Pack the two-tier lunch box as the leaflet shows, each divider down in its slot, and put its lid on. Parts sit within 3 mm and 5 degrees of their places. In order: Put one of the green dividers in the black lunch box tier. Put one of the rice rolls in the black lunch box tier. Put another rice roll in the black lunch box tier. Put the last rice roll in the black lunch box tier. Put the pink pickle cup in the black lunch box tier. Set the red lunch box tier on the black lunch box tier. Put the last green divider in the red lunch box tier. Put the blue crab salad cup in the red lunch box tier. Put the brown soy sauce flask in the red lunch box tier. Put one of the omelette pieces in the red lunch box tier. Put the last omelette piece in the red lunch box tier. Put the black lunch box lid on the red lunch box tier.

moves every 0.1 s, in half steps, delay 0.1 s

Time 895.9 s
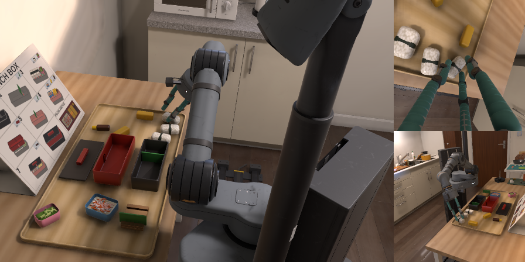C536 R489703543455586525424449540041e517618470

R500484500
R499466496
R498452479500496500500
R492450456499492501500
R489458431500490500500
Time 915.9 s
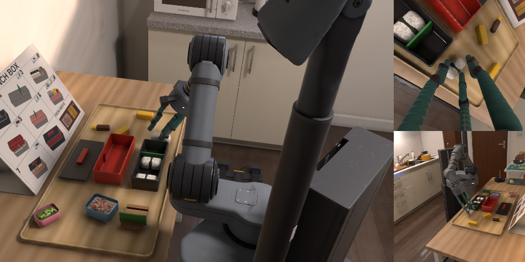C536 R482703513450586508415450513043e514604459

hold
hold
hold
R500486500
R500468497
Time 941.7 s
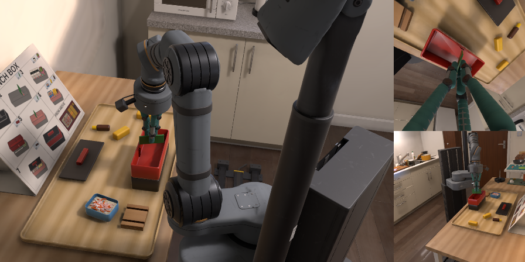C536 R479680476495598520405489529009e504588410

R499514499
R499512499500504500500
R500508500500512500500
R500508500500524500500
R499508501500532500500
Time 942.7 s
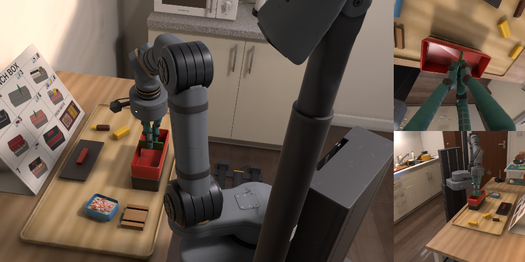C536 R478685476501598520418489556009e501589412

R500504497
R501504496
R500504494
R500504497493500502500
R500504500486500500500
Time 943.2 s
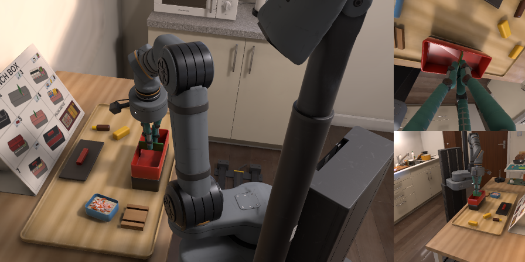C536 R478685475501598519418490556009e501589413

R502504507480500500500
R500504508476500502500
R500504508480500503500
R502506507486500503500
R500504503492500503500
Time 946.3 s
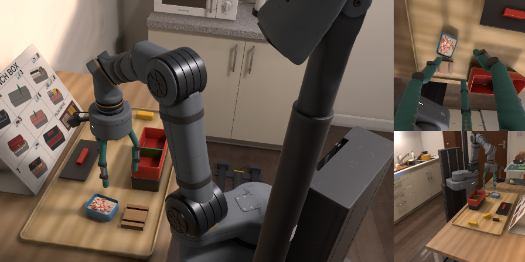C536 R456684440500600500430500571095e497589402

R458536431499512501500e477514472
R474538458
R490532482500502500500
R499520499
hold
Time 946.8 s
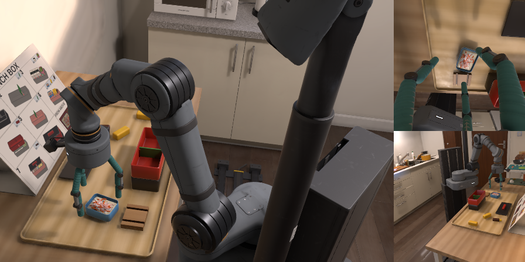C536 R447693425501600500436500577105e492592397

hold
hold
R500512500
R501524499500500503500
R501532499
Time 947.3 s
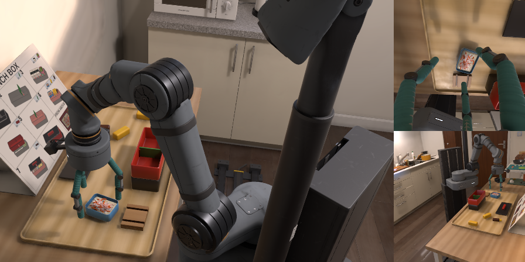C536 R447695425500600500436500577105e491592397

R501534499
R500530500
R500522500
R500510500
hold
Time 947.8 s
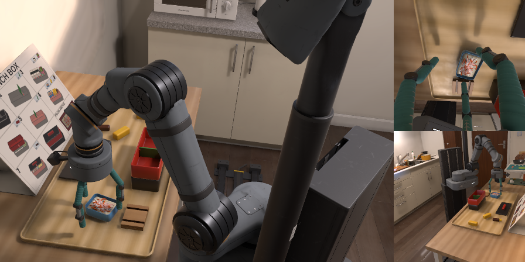C536 R448703424499600500436500577105e489594399

hold
R500500500500500500481
hold
hold
hold
hold
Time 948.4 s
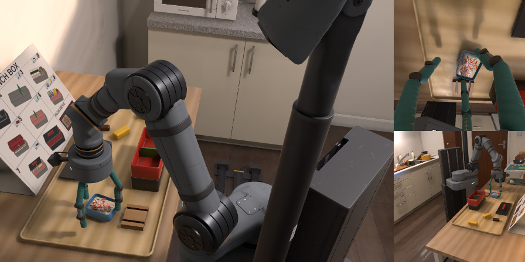C536 R447703424499600500436499577092e489594399

hold
hold
hold
R500484500500502500500
R501466501500504500500
R504442507500512500500
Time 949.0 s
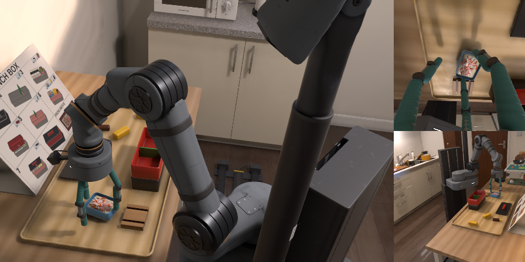C536 R447701425499600500437499577089e489594398

R509426514499522499500
R513430524497528497500
R518442531497532497500
R520456536497534497500
R522464538499534496500
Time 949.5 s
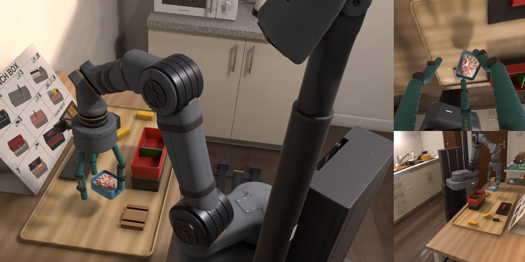C536 R452682431500600498460501591089e496590398

R522472541499536499500
R523478542499536499500
R525482541499534499500
R523484542499534499500
R523484542497534497500
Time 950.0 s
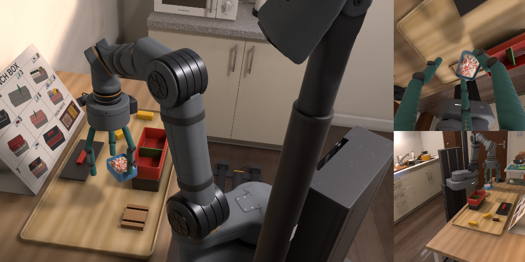C536 R458676442500600497492503600089e498589403

R523486542497534497500
R523488542500534497500
R523488542500534497500
R523486542499534499500
R525486543499534499500
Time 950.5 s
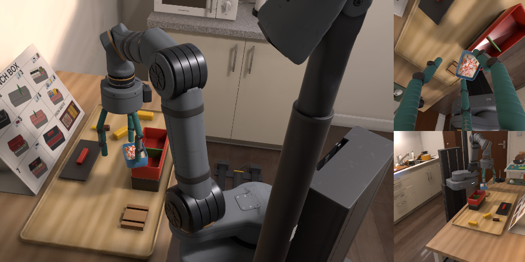C536 R464673453501600495522505598089e498589409

R525490543499534499500
R523494539499534499500
R520506534499532499500
R518516531499528499500
R510524521499520499500
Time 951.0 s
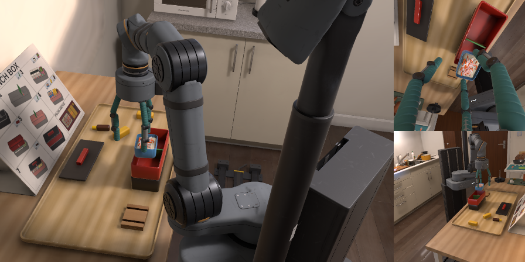C536 R470672464500600493551507586089e498590417

R504526510501512499500
R501518501501506499500
hold
hold
hold
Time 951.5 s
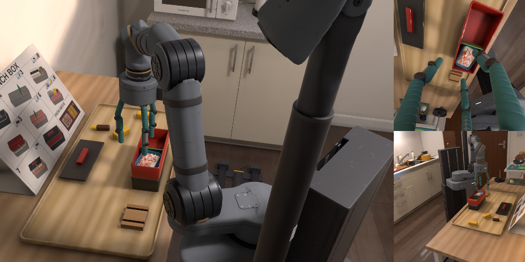C536 R471677466500600492558506581086e498591420

R507506498503504500460
R514512497503510500460
R523518497506514500460
R530526498510518498461
R528530497510518498500
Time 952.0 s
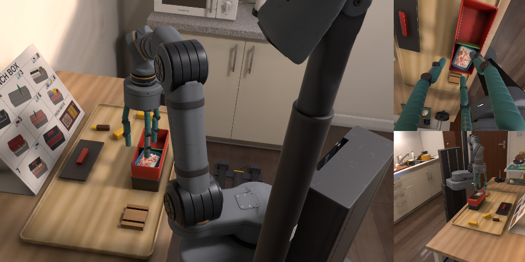C536 R476681465499600497566503575062e500590416

R523532497507514498500
R514530500
R503526500
R500520500
R500514500
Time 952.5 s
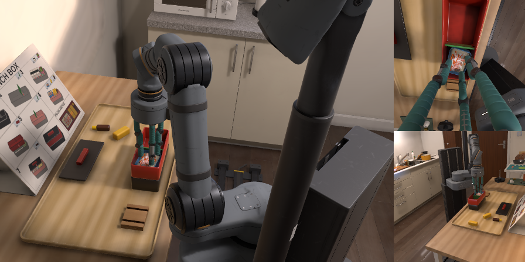C536 R479688465500600500571500571040e501590415

R500506500500502500500
hold
hold
R500504500
R500504500500498500500
R500504500500492500500
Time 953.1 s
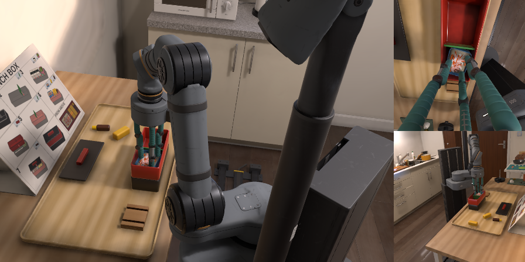C536 R479689465500600500571500570040e501591415

R500504500500486500500
R500504500500484500500
R499504499500482500500
R499504499500482500500
R500504500500484500500
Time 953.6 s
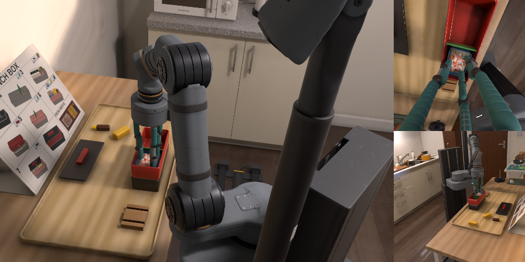C536 R479689465500600500561500580040e501591415

R500504500500490500500
hold
hold
R500488500
R500470500
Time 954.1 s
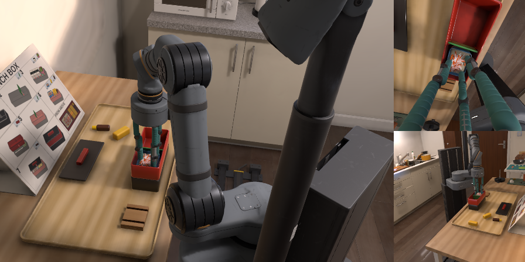C536 R479689464500600500557500582040e501591415

R497452503500498500500
R494446509500498503500
R478464529500498506500
R463488553499496507500
R449508570497496511500
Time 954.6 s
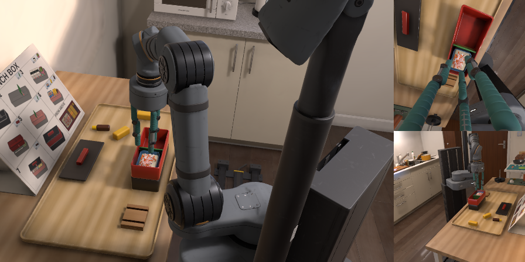C536 R476678468497600501556501583040e502589414

R443520579500496514500
R441524582502494516500
R439524580502494516500
R438524582502494516500
R439524583502496516500
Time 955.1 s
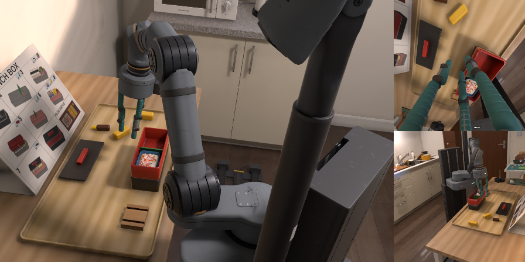C536 R460683490486599499551508586040e495596435

R439524583502496516500
R439524583502496516500
R438524585503496517500
R439524583503494517500
R442524575502496516500
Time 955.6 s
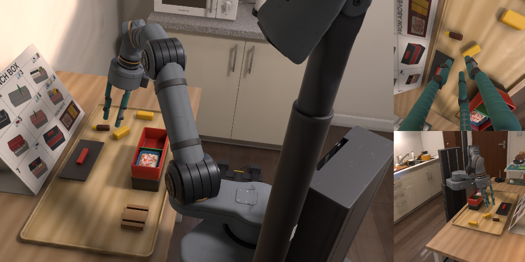C536 R444690512474597498546514588040e488608458

R447528566503496514500
R461528543503498511500
R476524522e490532519
R489512509501500504500
hold
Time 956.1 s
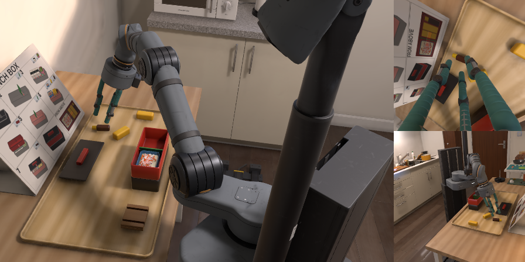C536 R434697524467594497542517589040e485620473

hold
hold
R493512499
R487524499501498501500
R486532500
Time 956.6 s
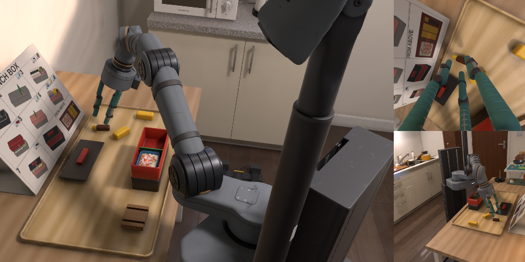C536 R432699524466594498541517590040e484622473

R486534500
R490528502
R492520500
R497510500
hold
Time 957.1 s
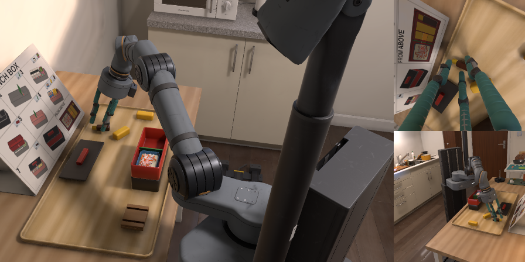C536 R430706524466594498541517590040e482626474

R500500500
R500500500500500500482
R500500500
hold
hold
hold
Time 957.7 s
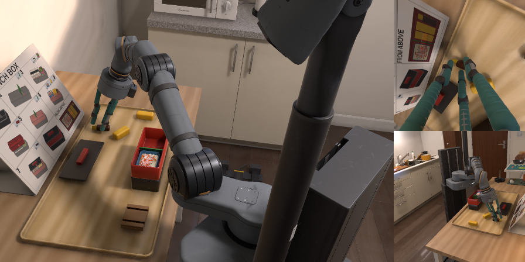C536 R430706524466594498541517590025e482626474

hold
hold
hold
R500484500
R501466499
R510444493
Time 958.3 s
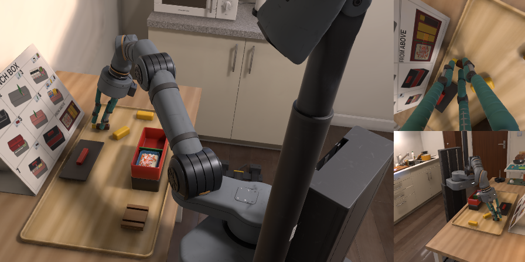C536 R430702524466594498541517590025e483624473

R521430484500502500500
R542432471500504500500
R559442457499506499500
R570456448499506499500
R575466445497506497500
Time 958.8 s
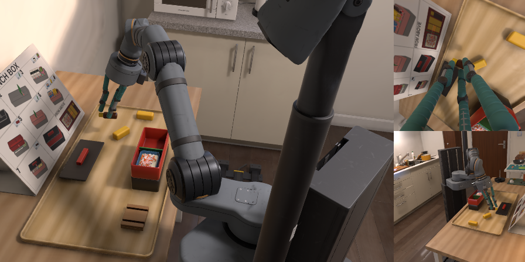C536 R440687517465594500544516588025e488612464

R577472443497506497500
R578472445497506497500
R578472445497504497500
R577472443497504497500
R577474443497506497500
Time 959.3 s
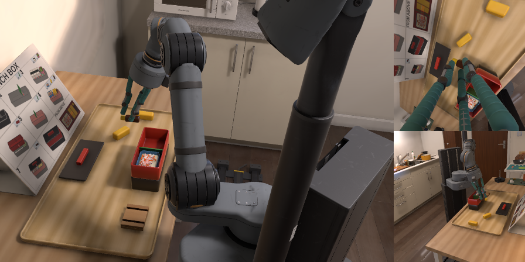C536 R463678501465594503550516585025e502596442

R575476445497506497500
R566492452497506497500
R553510462496504499500
R532524478
R514526491499502499500
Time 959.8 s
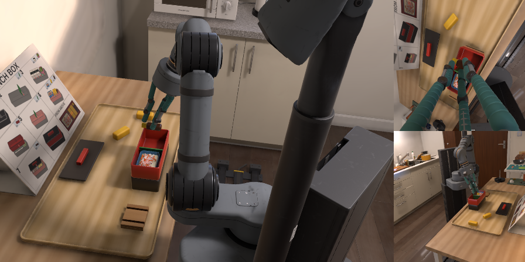C536 R478676490465594503554517583025e507591431

R503518497
hold
hold
hold
R503516500500496500500
R503532500499494499500e499514513
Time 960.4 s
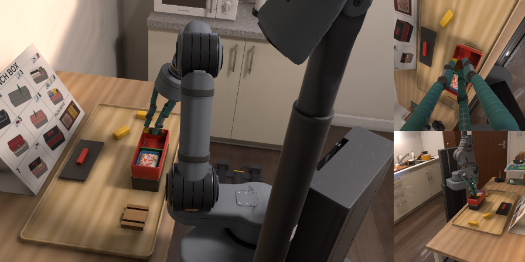C536 R479679489466594503555517582025e508591431

R501546501
R500552500500498500500
R500544500
R501530499501500499510
R501514499501500499505
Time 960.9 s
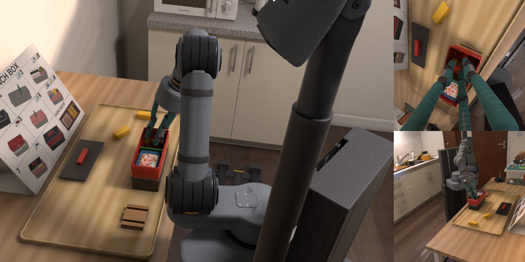C536 R480692489466594501552518584025e508595436

hold
hold
hold
hold
R499488499500502500500
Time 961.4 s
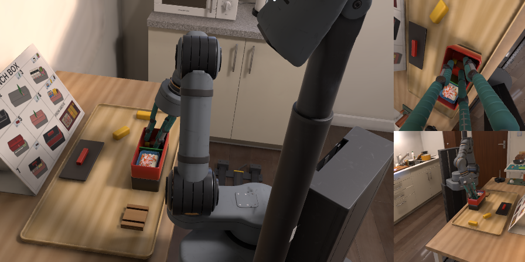C536 R480693489466594502552517584030e508595436

R500476497500506497478
R501480496497514492500
R501490490494522486500
R501496487493528482500
R501494487494532480500
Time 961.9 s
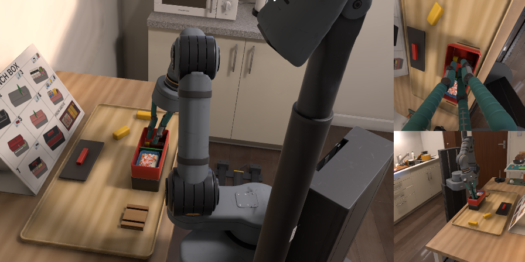C536 R480689487476597503566514574006e505593431

R501494487494532480500
R501494487494532480500
R501494487494532480500
R503496486493530482500
R501500487494524486500
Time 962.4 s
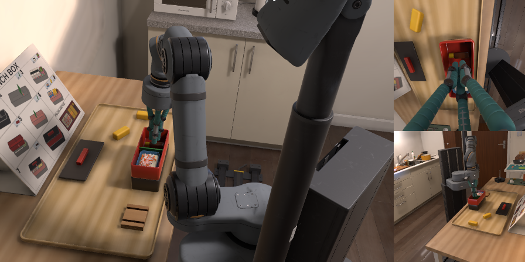C536 R480687484493600502585505552006e502593428

R500508492496518490500
R499524496497510494500
R501536499
R501532504
R502520510500500500500
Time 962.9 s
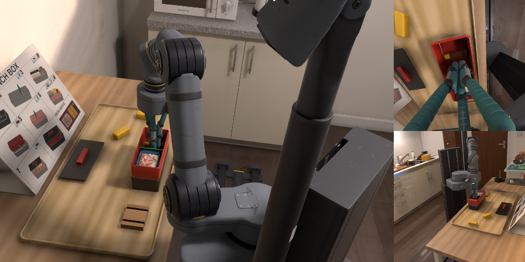C536 R481693482499600500591501542006e499595431

R500510514
R500504520
R502500521
R503500520
R502500518
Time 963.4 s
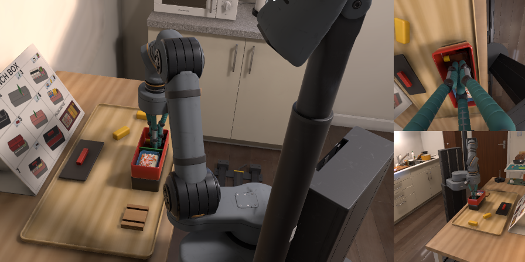C536 R481694487500600500591501542005e498597435

R500500517
R502500510
hold
hold
hold
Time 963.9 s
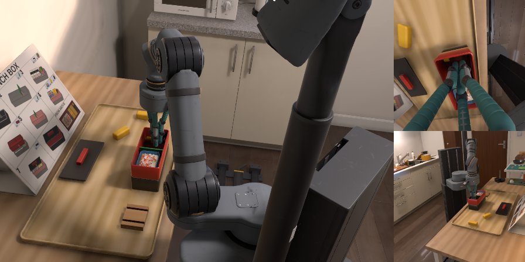C536 R481694490499600500591501542006e498597438

R499484501
R499464501
R500444500
R500434500501498501500
R499444510501496504500
